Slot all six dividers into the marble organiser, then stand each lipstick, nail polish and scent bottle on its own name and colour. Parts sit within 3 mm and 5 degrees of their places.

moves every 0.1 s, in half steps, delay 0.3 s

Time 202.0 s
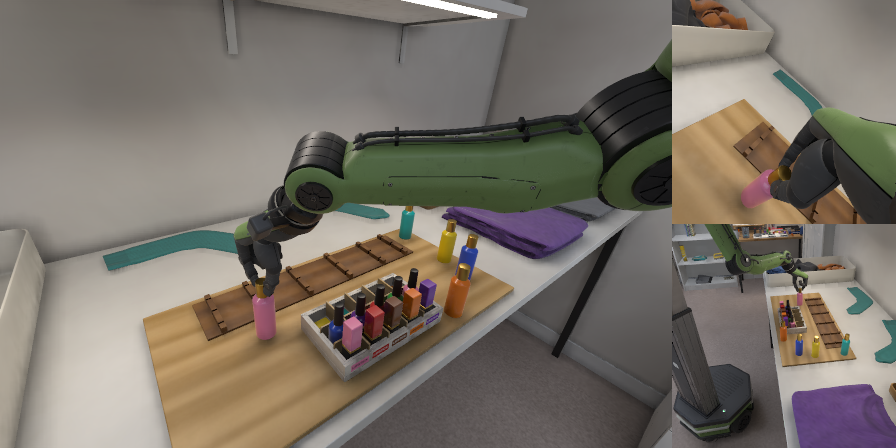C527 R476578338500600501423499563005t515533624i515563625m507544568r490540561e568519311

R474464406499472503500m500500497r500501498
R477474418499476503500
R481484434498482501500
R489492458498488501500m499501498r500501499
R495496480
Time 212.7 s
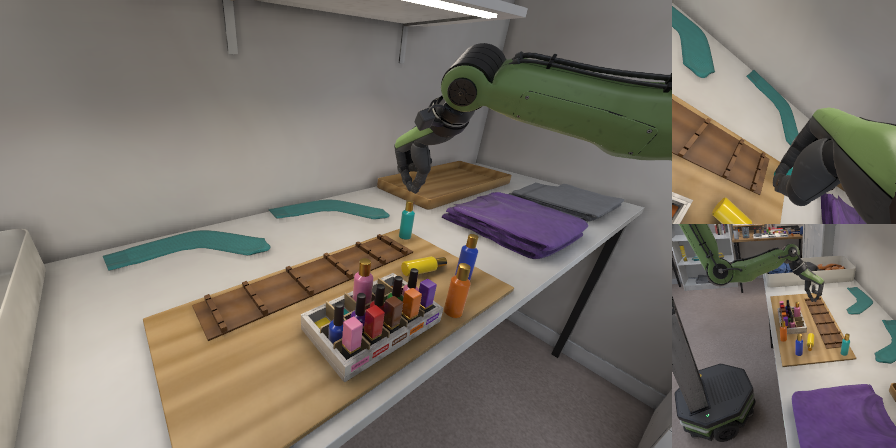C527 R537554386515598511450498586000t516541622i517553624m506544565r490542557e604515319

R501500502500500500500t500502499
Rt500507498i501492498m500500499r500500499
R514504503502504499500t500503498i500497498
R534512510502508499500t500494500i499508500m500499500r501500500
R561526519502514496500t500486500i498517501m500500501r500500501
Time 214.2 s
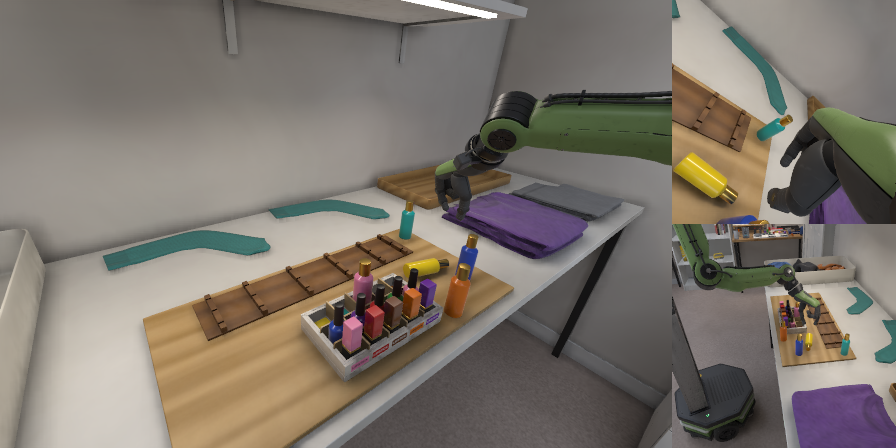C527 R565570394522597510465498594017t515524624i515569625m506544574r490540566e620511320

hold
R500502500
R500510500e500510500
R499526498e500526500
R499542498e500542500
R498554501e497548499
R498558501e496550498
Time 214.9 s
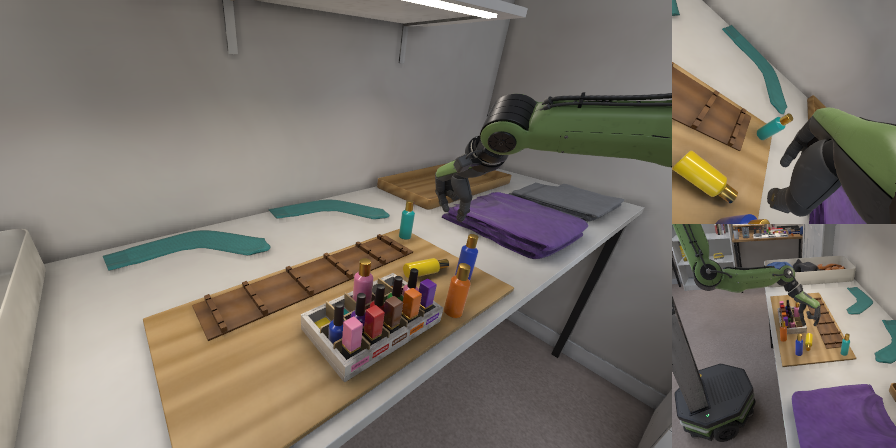C527 R565572394522597510465498593017t515524624i515569625m506544574r490540566e620513320

R499554498e497548499
R499550498e499548498
R500548500e500546500
R500548500e500546500
R500540500e503546501
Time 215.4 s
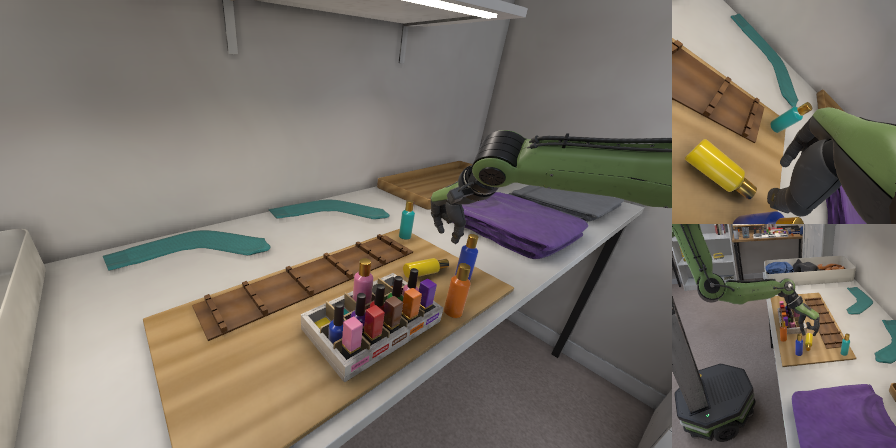C527 R565586394522597510464499593017t515524624i515569625m506544574r490540566e620526320

R499528498e504538502
hold
hold
hold
hold
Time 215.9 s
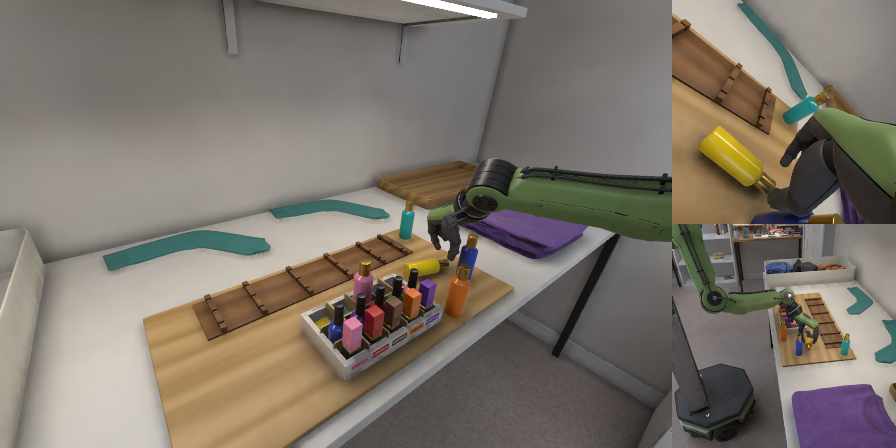C527 R565595394522597510465498593017t515524624i515569625m506544575r490540566e620536320

hold
R500510500499500498500
R502520499497500499500
R501524497
R500524500498500501500
R500524500499500503500
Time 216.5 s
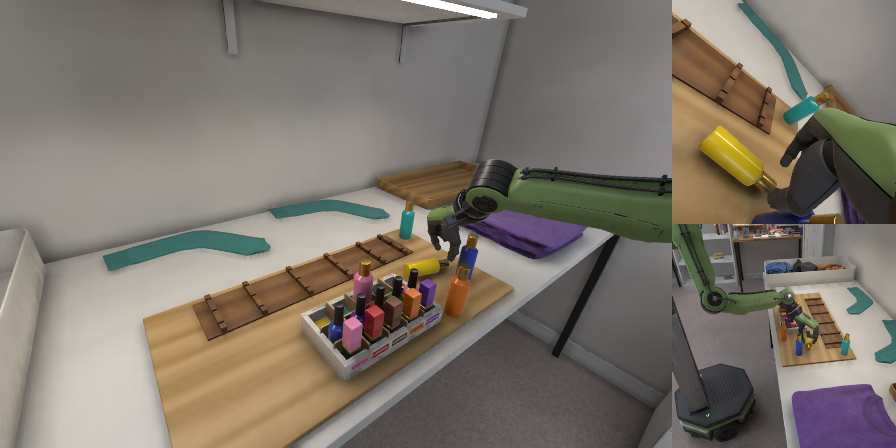C527 R565596394523597509464499593017t515524624i515569625m506544574r490540566e620536320

R500522500499500503500
R502514499
hold
R500502500500500500500
hold
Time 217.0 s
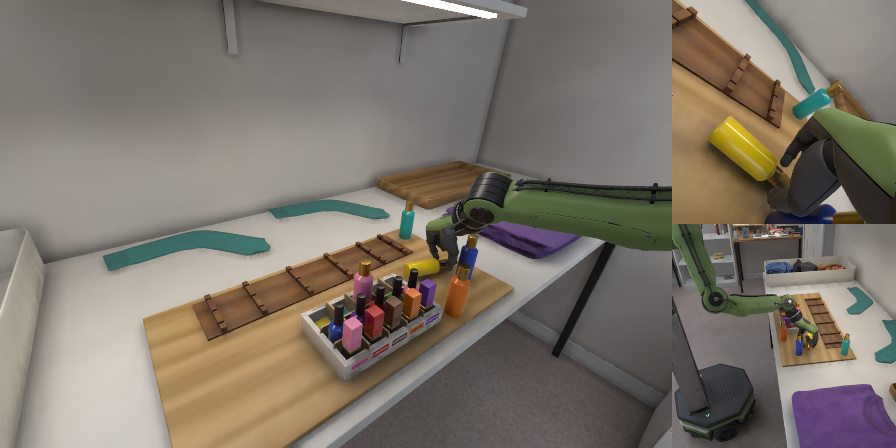C527 R565602394521597508464500593017t515524624i515569625m506544575r490540566e618537319

hold
Rt500504500i500496500
Rt500505500i500495500
Ri500495500
Rt500504500i500495500
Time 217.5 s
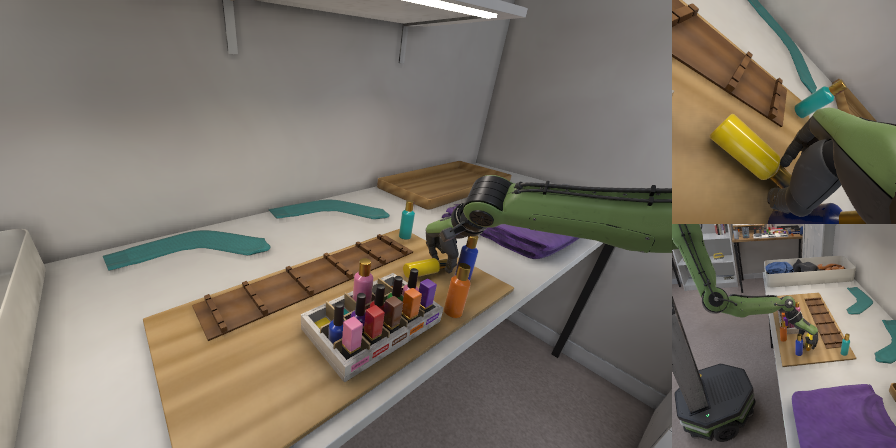C527 R565602394521597508464500593016t515525624i515569625m506544574r490540566e618537319

Rt500503500i500495500
Rt500503500i501495500
Rt500501500i500498499
Rt501505499i501495498m500500497r500500498
Rr500500497
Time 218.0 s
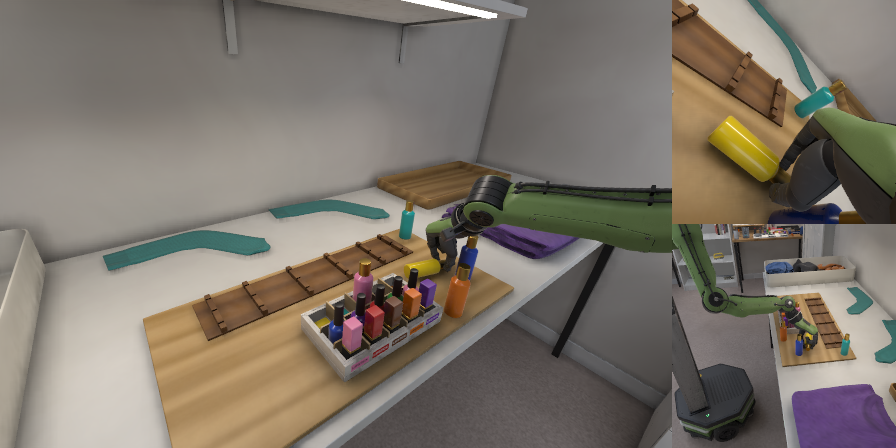C527 R565602394521597508464500593008t515530624i515562626m506544574r490540566e618537319

Rt501507499i501494499m500500497
Rt500506498m500500497r500500497
Rm500500497r500500497
Rm500500497
R499496498m500500497r500501498
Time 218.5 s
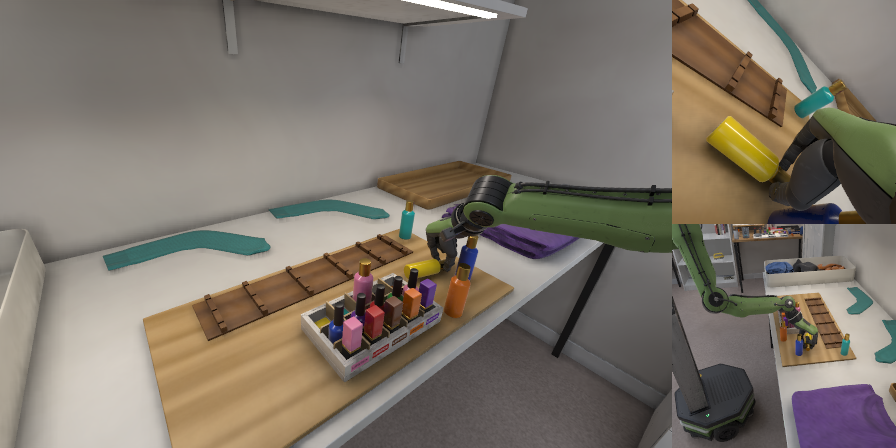C527 R565602394521597508464500593007t515531624i516562626m507544571r490540563e618537319

R496484498
R493470497501500497500
R488462496
R484462493
R481464492500500500500
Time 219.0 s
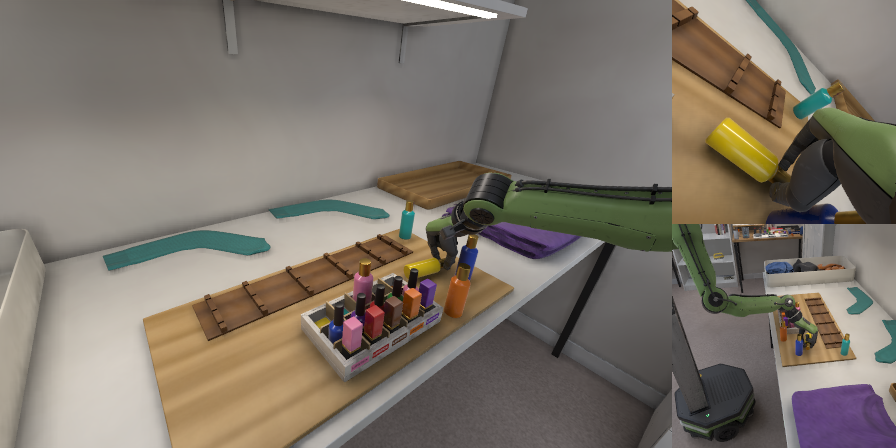C527 R565600394521597508465500594007t515531624i516561626m507544567r490541560e618537319

R479466492
R476468491
R472472489498500501500
R472474489
R469476488498500504500
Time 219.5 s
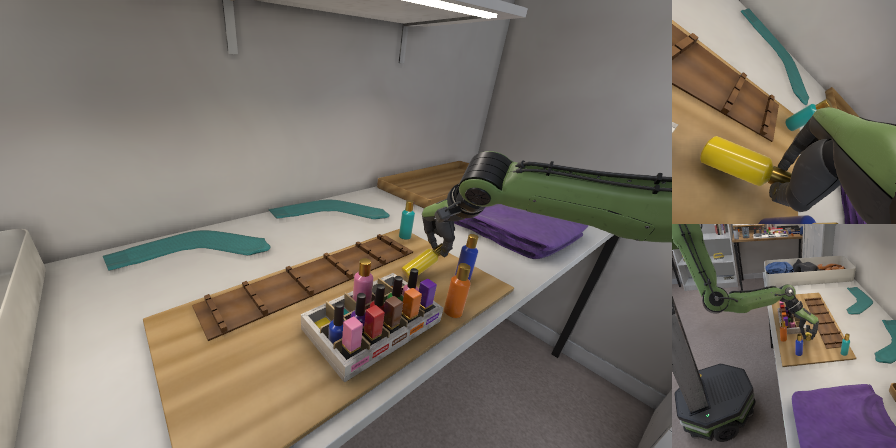C527 R561591392522597509465500594007t515531624i516561626m507544567r490541560e618537320

R467480487498498504500
R467482487499498505500
R466486486497498507500
R464488487497500507500
R463492485497498507500
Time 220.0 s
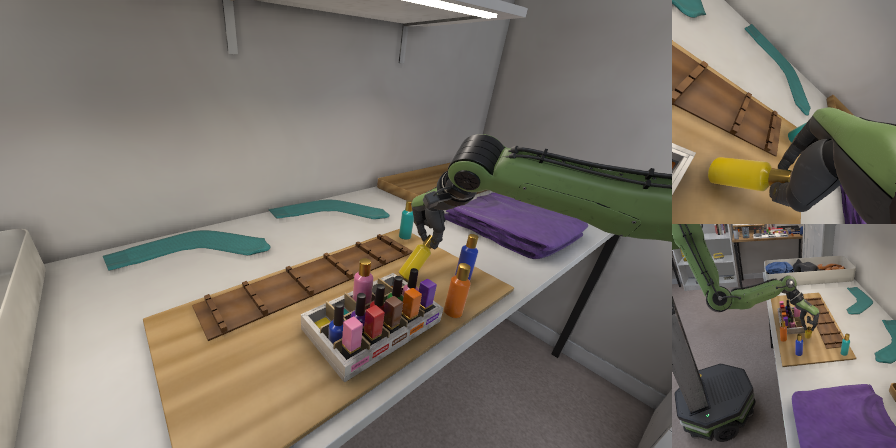C527 R553585389520598507464501593007t515531624i516561626m507544567r490541560e614538320

R463496485497498507500
R463498485495498508500
R467500487495498508500
R478502490
R491500496499500503500t502506499m500500499r500501499
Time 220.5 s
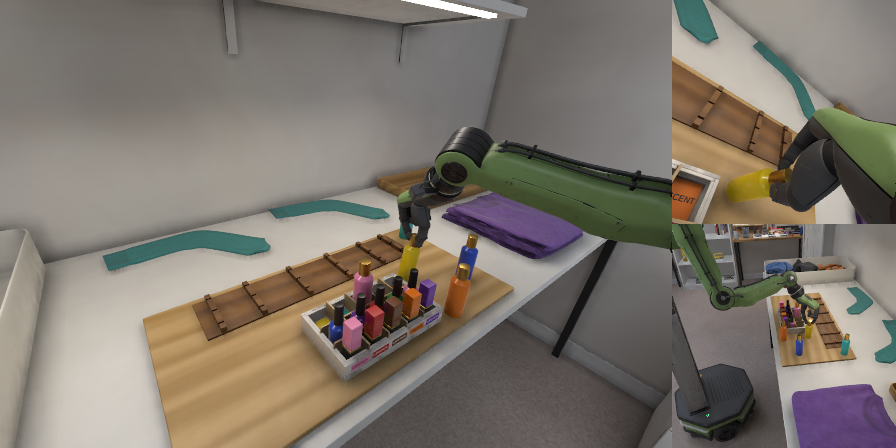C527 R544583386514599505463501593007t515531624i516561626m507544567r490541560e608539319

hold
hold
Rt501507499i501493498
Rt501512497i502487496
Rt501516495i502484494m500500498r500500498
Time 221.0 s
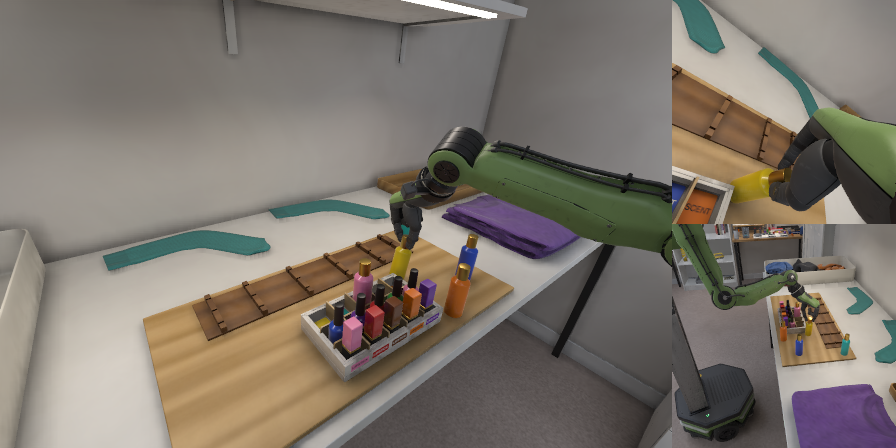C527 R540583384511599503462501593007t516531624i516561626m507544566r490542559e605540318

hold
Rt502517495i503483494m500501498r500501498
Rm500501498
R498500501r500501499
R482494509500496500500
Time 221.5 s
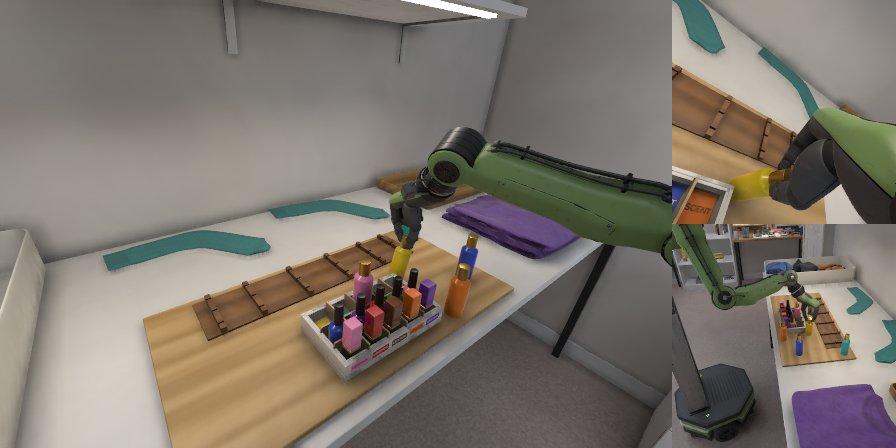C527 R540583384511599503462501593006t516532624i516560625m507545564r490543557e605540318

R461484517500492500500
R437472524502486499500
R420464527503480498500
R407458521504474500500
R405454508508470502500
R409456492511466503500
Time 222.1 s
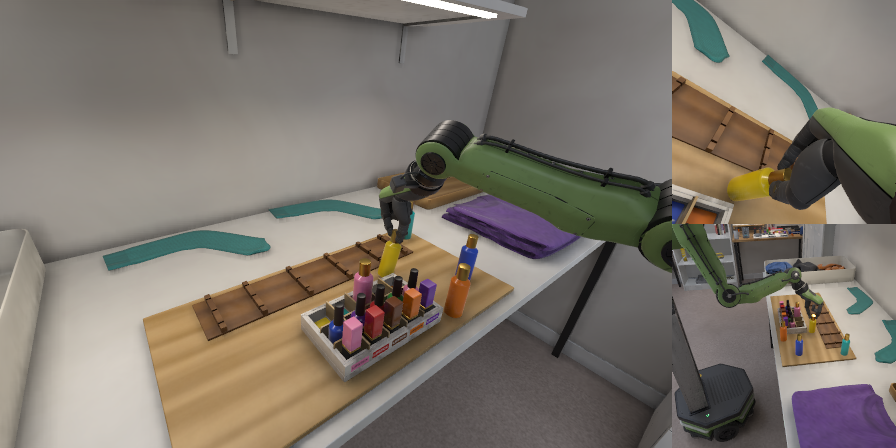C527 R531579388511599505456501590006t516532624i516560626m507545563r490543556e594539321

R416460481511466503500
R425466468511466498500
R433472459510464497500
R442478446509464495500
R448482438508464493500
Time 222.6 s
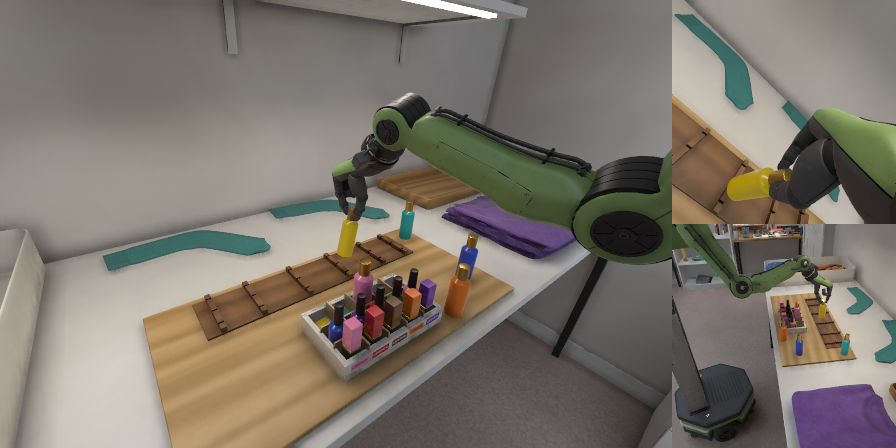C527 R508569388508599515433494574006t516532624i516560626m507545563r490543556e578537320

R460488426507464491500
R468496416505464492500
R484506404502466492500
R499514398501468490500
R515522397500472493500
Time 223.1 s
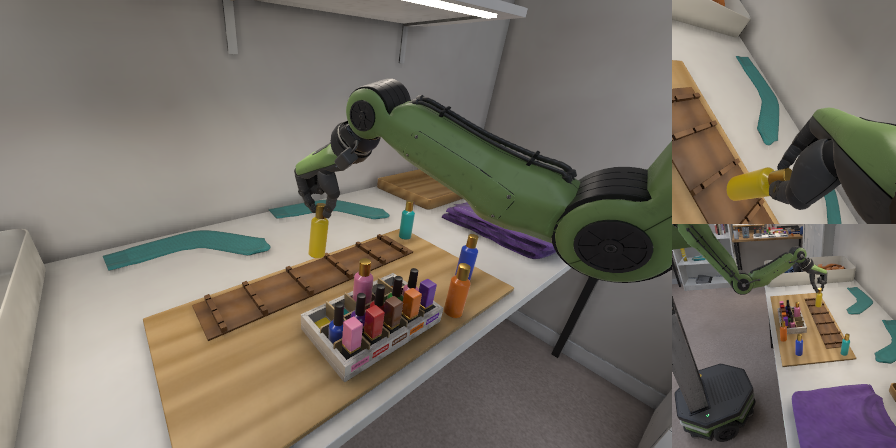C527 R495564374508597525412495548006t516532624i516560626m507545563r490543556e571539310

R527526405501476497500
R530526421502482499500
R526520442502488499500
R514512468500494500500
hold
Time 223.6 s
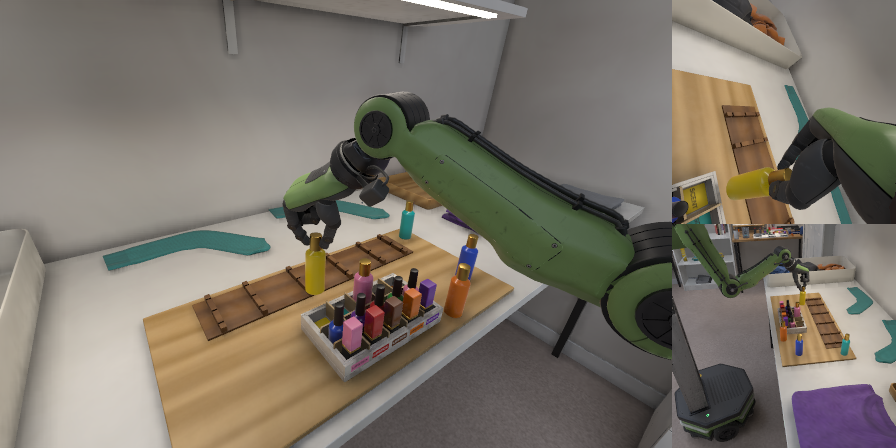C527 R497569349506596528403499524006t516532624i516560626m507545563r490543556e576546292

hold
hold
R500508500502496499500
R502516499506494499500
R502528499
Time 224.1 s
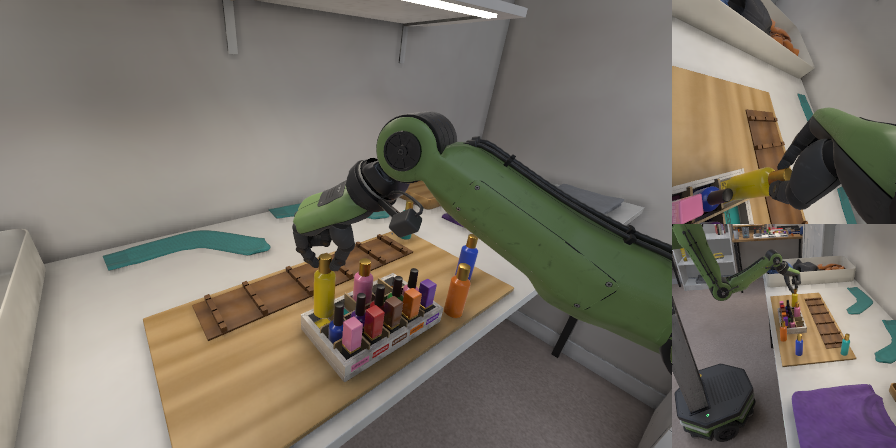C527 R500571344505596529402499520006t516532624i516560626m507545563r490543556e579547289

R500534500
R500536500
R500532500
R500522500
hold
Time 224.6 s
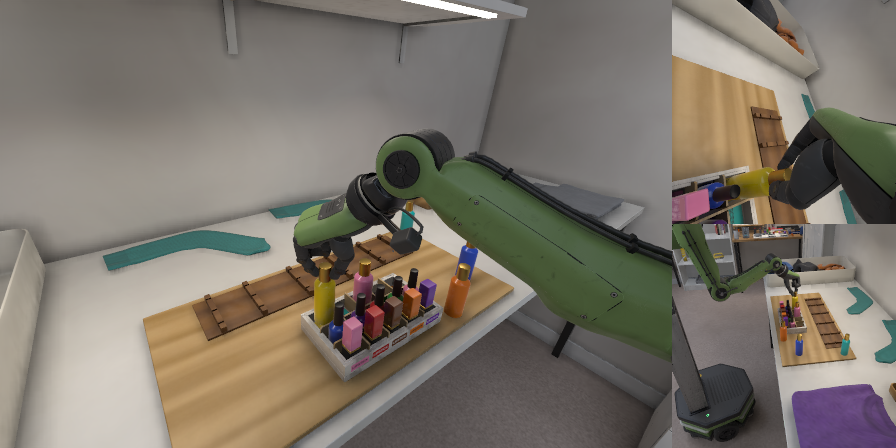C527 R500576344505595531402499518006t516532624i516560626m507545563r490543556e580548288

hold
Rt501513496i502487496
Rt500504499i500496499
Rt500499500i500501500
Rt500498500i500502500
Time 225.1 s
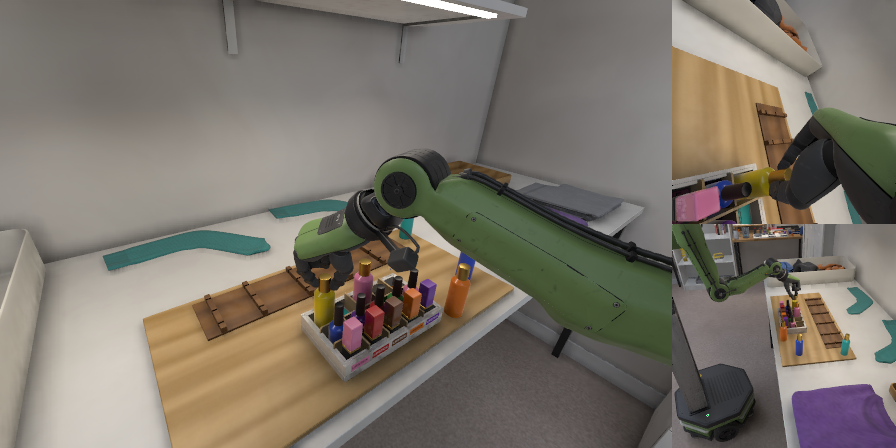C527 R500580344504595532402499518006t516532624i516561626m507545563r490543556e581548287

Rt500497500i500503500
Rt501496500i500504500
Rt500494500i499507500m500498503r500498504
Rt500496500i500505500m500499503r500499505
Rm499499508r500499505
Ri500501500m500499507r500499505
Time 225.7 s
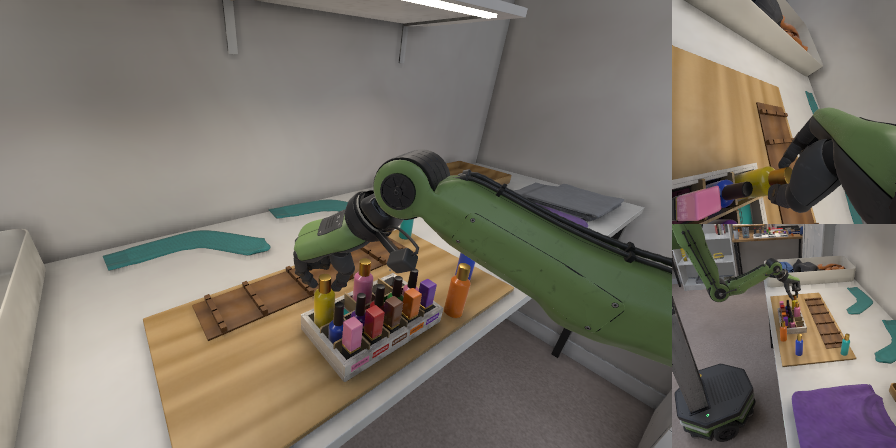C527 R500581344505595531402499518014t516526624i516566626m507545563r490543557e581548287

R499496498m500500506r500499504
R499482498m500500502r500499504
R500466500m500500502
R505452504500502500500m500500502
R515446510500506500500
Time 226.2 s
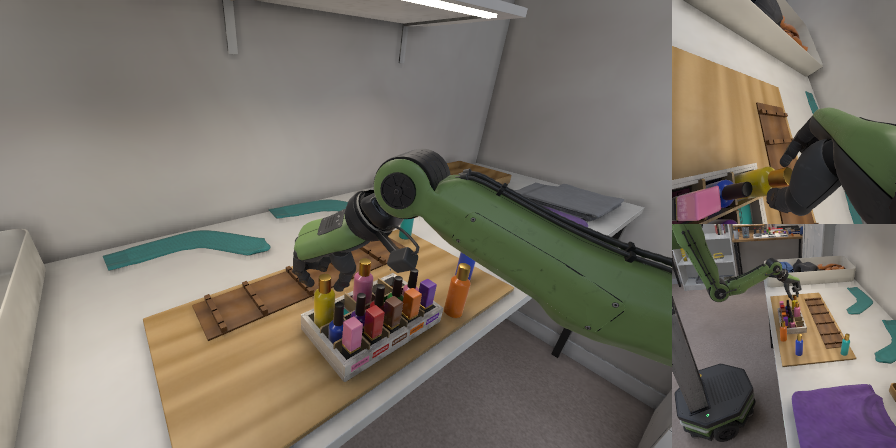C527 R500579344505595531402499518018t515524624i515570626m507543572r490541565e581548287

R537448522498516501500
R559456537497528502500
R573472544495534503500
R575486546495536503500
R577498547496538500500
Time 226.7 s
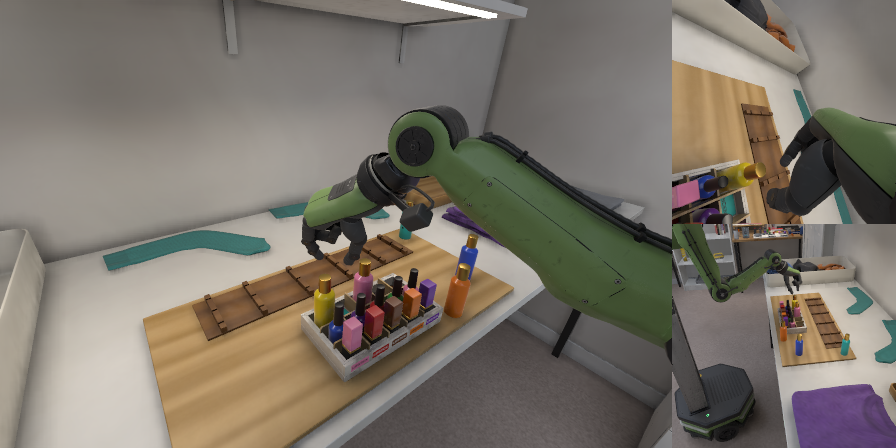C527 R507567348507595530404498528018t515524624i515570626m507543574r490541566e584548292

R579502550497538499500
R581508549496538498500
R579510550497538499500
R578512549497538499500
R575512546498538497500
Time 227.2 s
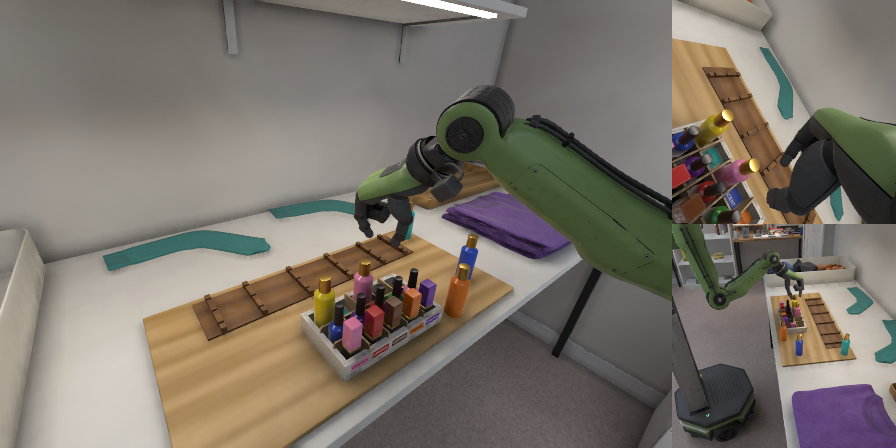C527 R527566359514596522418499558018t515524624i515570626m507543574r490541566e600546304

R572512546498538497500
R569512545499538498500
R571514544499538498500
R572516543501538497500
R575514543503538498500
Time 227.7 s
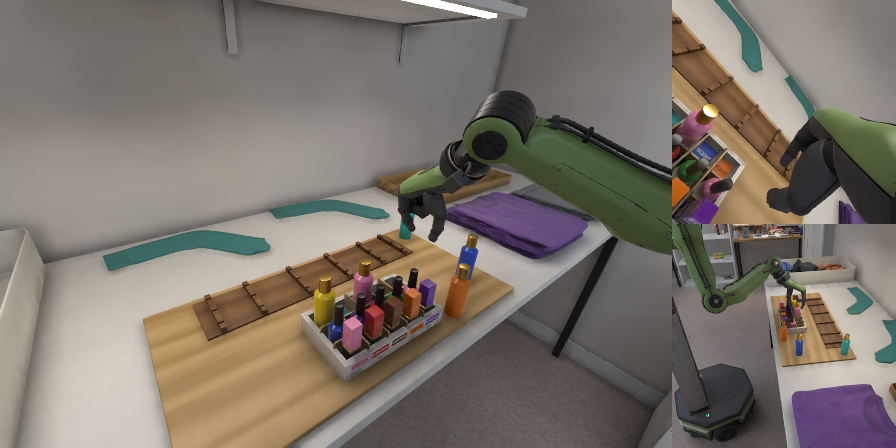C527 R546570371522597514442501582018t515524624i515570626m507543574r490541566e615541314

R575516543503538498500
R568512543503538498500
R560512538502538499500
R552506532502538499500
R544504527502536499500
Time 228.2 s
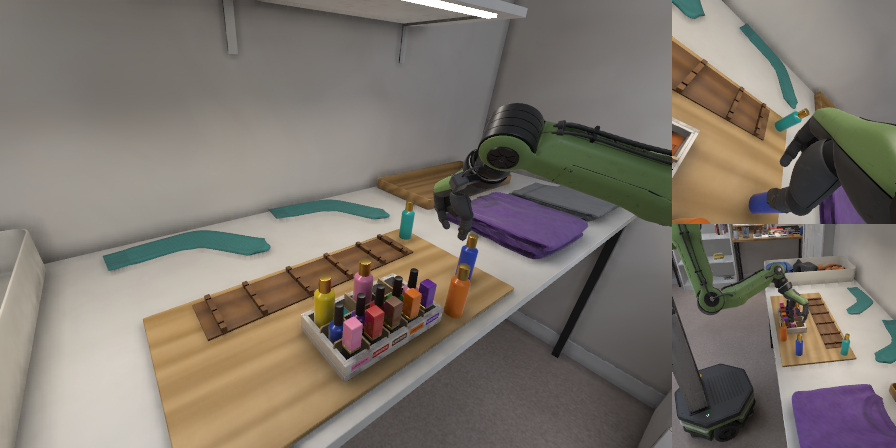C527 R565574381527596507473501596018t515524624i515570626m507543574r490541566e625534321

R534502522502530499500
R525500515500524500500
R514500508500514500500
hold
hold
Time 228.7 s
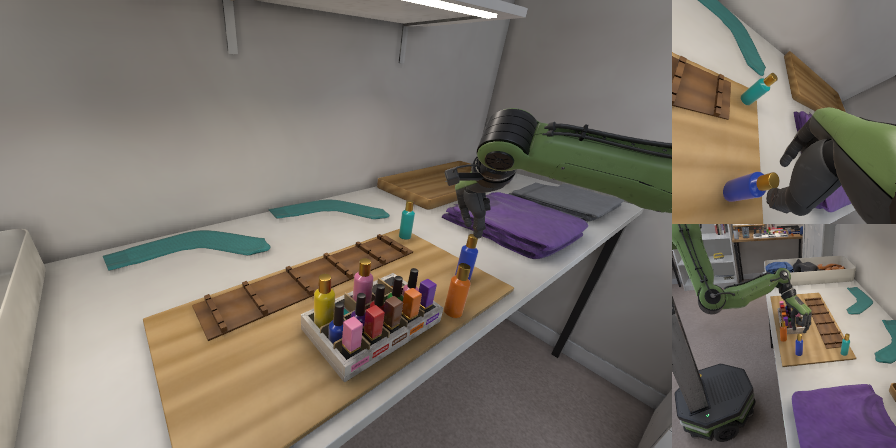C527 R575575387528596500502500600018t515524624i515570626m507543574r490541566e626531325

hold
R500502500500494500500
R500508500502490499500
R500512500500492500500
R502514499
R499518498498494501500
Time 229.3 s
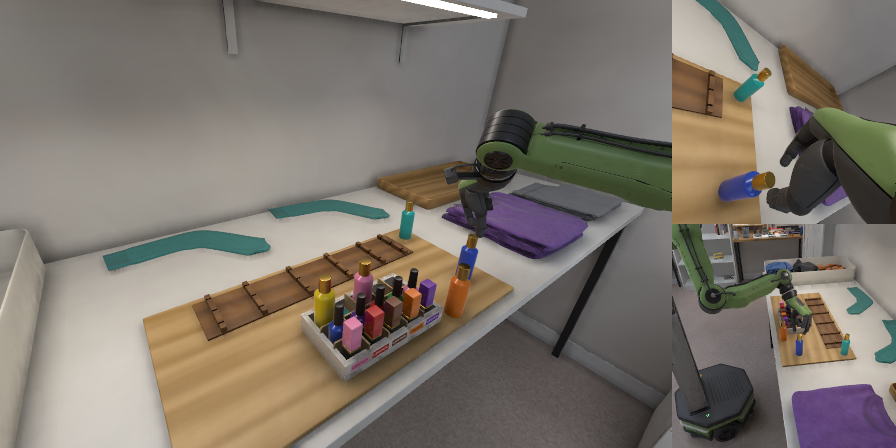C527 R576576388528596500501499600018t515524624i515570626m507543574r490541566e627531325

R499522498500490500500
R499524498500488500500
R501522497500488500500
hold
R500504500
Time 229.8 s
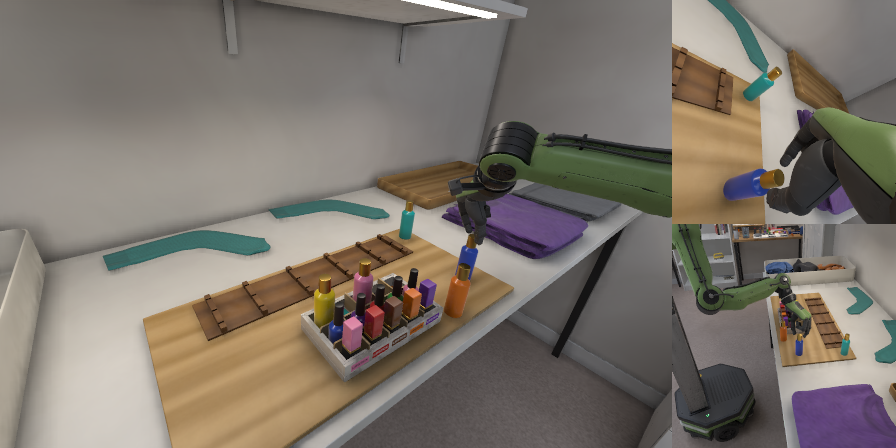C527 R576581388528596502494500600018t515524624i515570626m507543574r490541566e628531323

hold
hold
hold
hold
Rt500505500i500494500
hold
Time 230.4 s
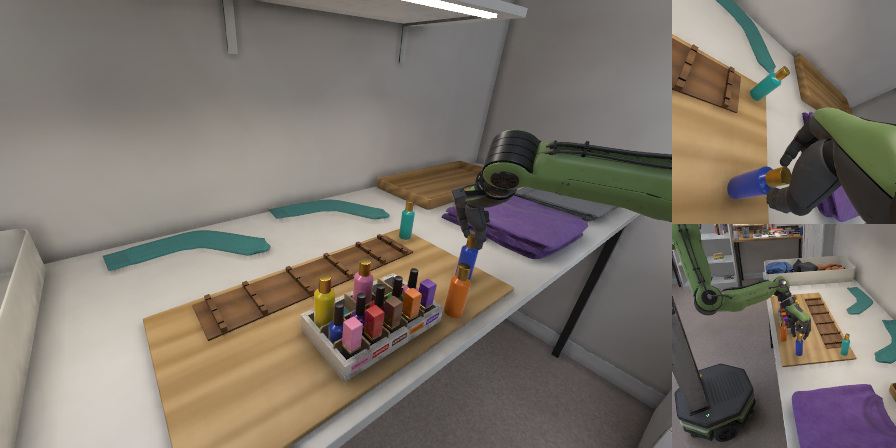C527 R576583388528596502491500600018t515524624i515570626m507543574r490541566e628531322

Rt500505500i500493500
Rt499504500i500493500
Rt499504500i500493500
Rt499502500i500498499
Rt501506498i501492497r500500499
Rt502512496i502487495m500500497r500500497
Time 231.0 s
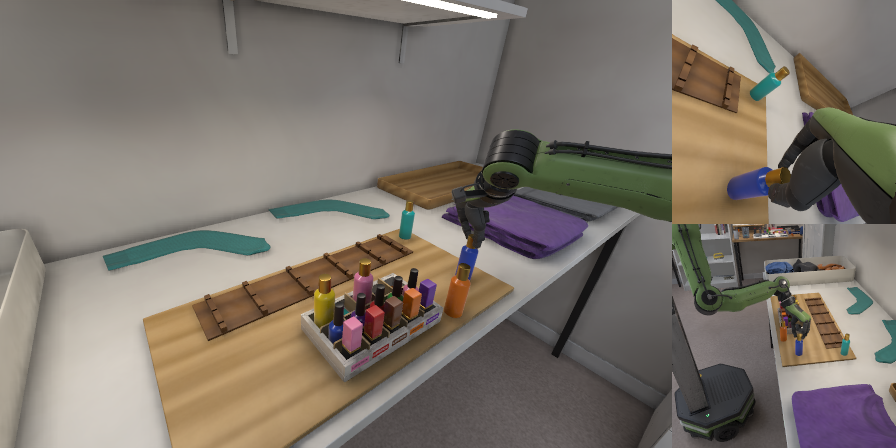C527 R576582388528596502491500600008t515529625i515562626m507543574r490541566e628531323

Rt502517494i503483494
Rm500500497r500500497
R497494499i503483494m500500497r500500497
R493482500500502500500m500500497
R480474498502496499500m500500497r500500497
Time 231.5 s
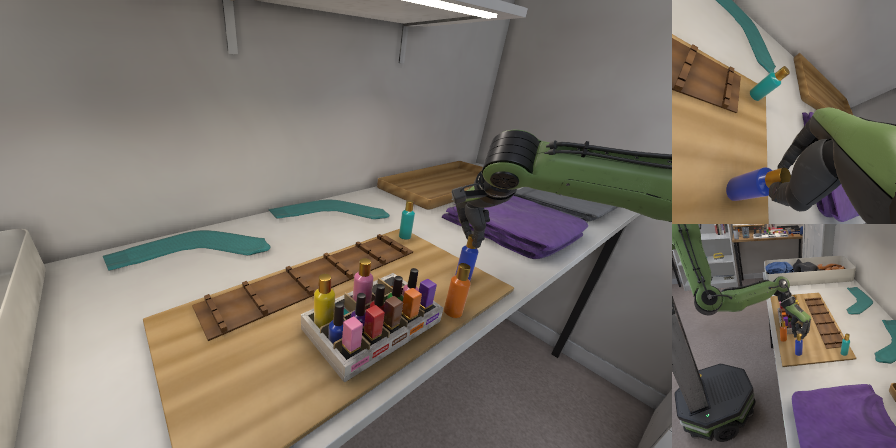C527 R576583388528596502491500600006t515531624i516560625m507544572r490541563e628531322

R464472494502482499500
R447474490502470499500m500500497r500501497
R433474489502464499500
R423472485500462500500
R416472481500460500500m500500497r500501498
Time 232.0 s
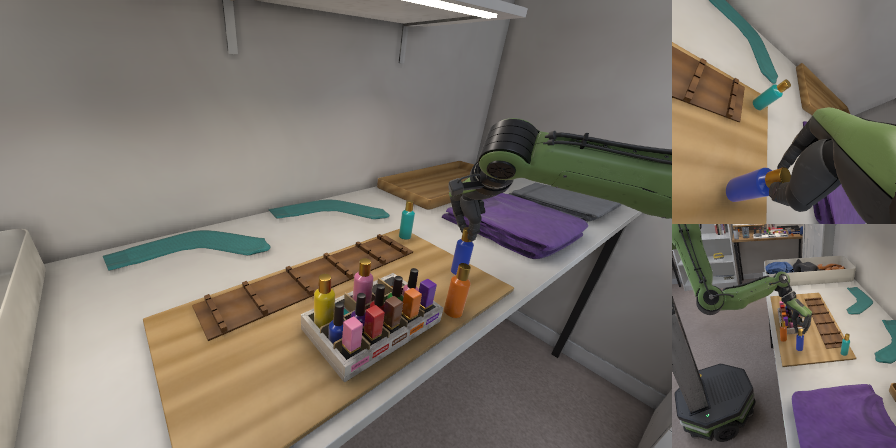C527 R571578387528596505483500599006t515531624i516560625m507544568r490541559e627532323

R410472475501460502500
R407472470501460502500
R405472462501460502500m500501499r500501499
R407472453501460502500
R412476443499462503500
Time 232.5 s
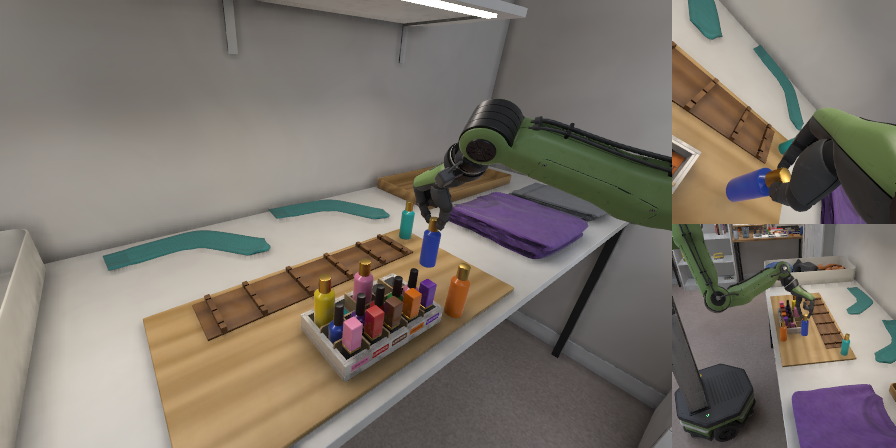C527 R550571383524596515451499587006t515531624i516560625m507544564r490542556e617537321

R424480432498464501500
R443486429498468501500
R467492434498474501500
R486498453500484500500
R496500477
